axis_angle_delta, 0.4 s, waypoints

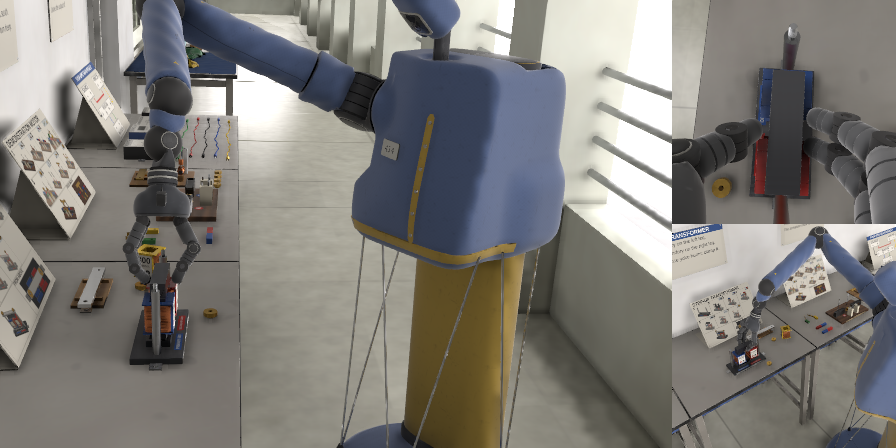R 803 -47 139, 26 35 -90, 81 -59 0, 40, tips 0 -32 176, 15 31 178, -15 30 178. Base. Camera 1590 1278 780, -65 -69 -33, -74 68 4

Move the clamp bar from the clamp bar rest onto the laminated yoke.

position: 0.0 -0.6 4.4; rotation: -0.11 0.08 -0.99 7.7; gripper: 4.4; thumb: 0.0 -0.2 0.0; index: 0.0 0.2 0.0; middle: 0.0 0.2 0.0
base: 0.0 0.0 0.0
